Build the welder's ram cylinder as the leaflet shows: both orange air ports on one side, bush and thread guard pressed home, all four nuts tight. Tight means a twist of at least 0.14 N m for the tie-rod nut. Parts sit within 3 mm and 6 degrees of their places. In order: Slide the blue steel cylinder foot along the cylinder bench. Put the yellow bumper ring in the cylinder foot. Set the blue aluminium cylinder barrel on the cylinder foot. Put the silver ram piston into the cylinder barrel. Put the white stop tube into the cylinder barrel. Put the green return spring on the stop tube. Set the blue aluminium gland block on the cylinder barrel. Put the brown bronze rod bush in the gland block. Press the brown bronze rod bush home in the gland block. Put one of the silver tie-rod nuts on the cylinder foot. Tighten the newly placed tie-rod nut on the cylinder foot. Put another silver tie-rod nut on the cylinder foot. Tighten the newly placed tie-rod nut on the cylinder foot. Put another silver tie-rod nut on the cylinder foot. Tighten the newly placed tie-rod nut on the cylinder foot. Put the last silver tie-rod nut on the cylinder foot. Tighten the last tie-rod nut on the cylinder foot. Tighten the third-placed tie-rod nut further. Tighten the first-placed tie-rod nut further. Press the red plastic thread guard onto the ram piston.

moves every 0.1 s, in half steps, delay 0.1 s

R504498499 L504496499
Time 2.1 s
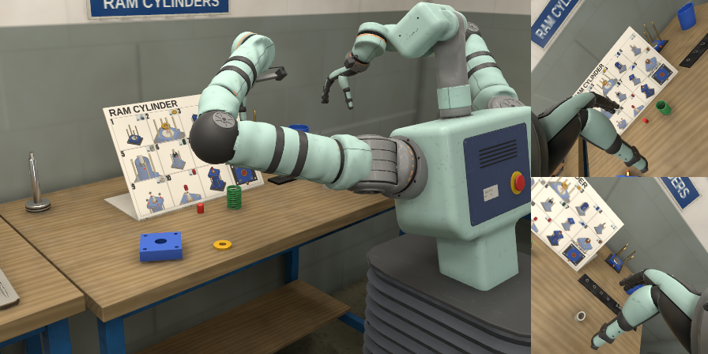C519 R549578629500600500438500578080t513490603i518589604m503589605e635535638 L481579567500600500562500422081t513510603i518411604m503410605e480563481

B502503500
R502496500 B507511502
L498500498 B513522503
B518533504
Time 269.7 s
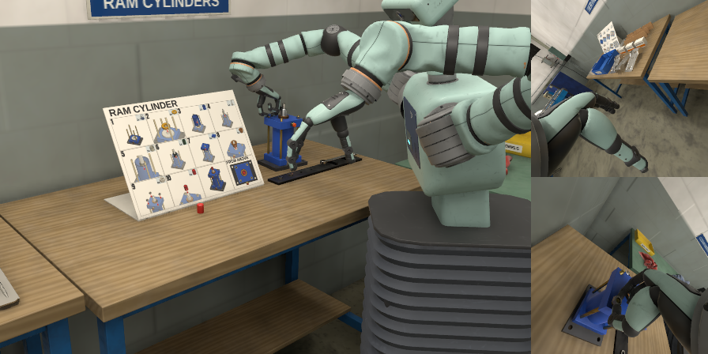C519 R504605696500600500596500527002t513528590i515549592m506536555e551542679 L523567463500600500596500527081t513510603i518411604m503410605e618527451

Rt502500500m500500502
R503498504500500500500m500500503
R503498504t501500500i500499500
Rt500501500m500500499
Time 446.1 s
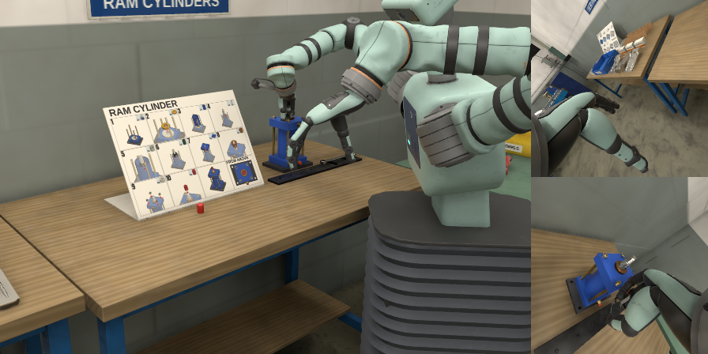C519 R518600672500600499545501589003t515527590i517548591m505538553e568536688 L523567463500600500596500527081t513510603i518411604m503410605e618527451

R515496553502524500500
R508498527502514500500
hold
hold
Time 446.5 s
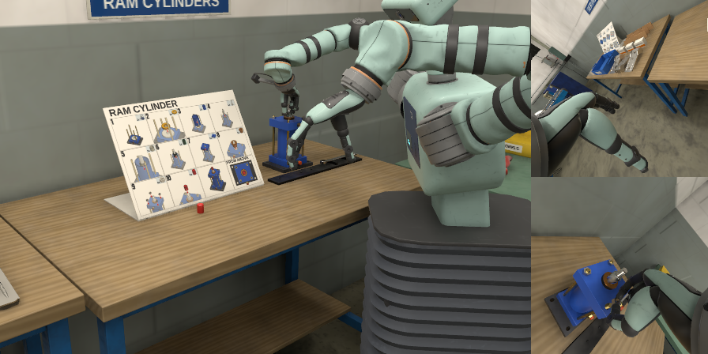C519 R519600679500600500556500583003t515527590i517548592m505538553e571537689 L523567463500600500596500527081t513510603i518411604m503410605e618527451

hold
hold
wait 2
R502502500
R502506500
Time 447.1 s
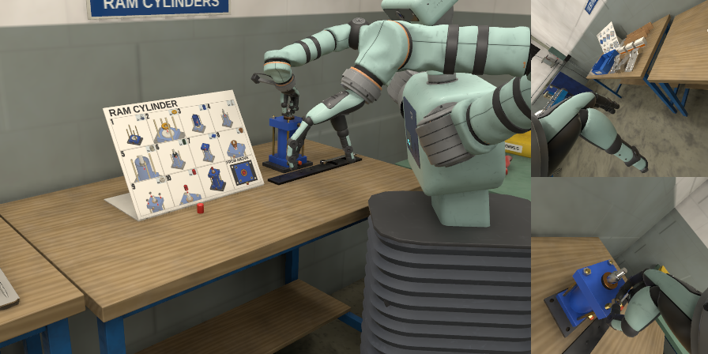C519 R519600679500600500556500583003t515527590i517548592m505538553e571537689 L523567463500600500596500527081t513510603i518411604m503410605e618527451

R504508499
R502506500t502508497i500492495
R502506502
R502504500
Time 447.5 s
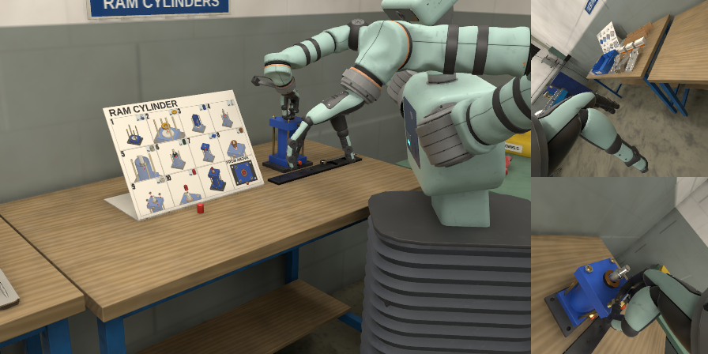C519 R519602679500600500556500583003t515527590i515548591m505538553e570538689 L523567463500600500596500527081t513510603i518411604m503410605e618527451

R502504500
R502502500
R502502500
hold
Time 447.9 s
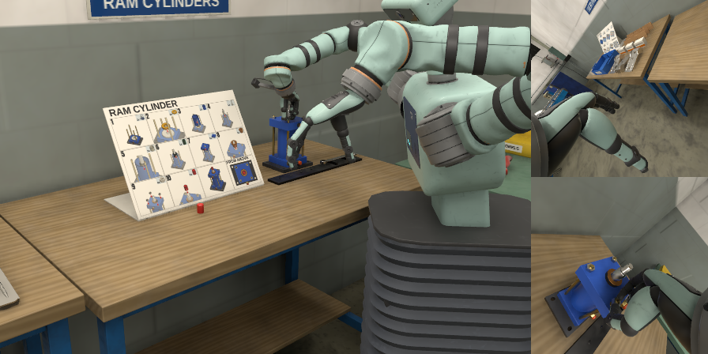C519 R519603679500600500556500583003t516527590i515548591m505538553e570538689 L523567463500600500596500527081t513510603i518411604m503410605e618527451

hold
R502500500
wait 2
R502498500t500506497i501495497
R502498500500506500500t500502499i500498499
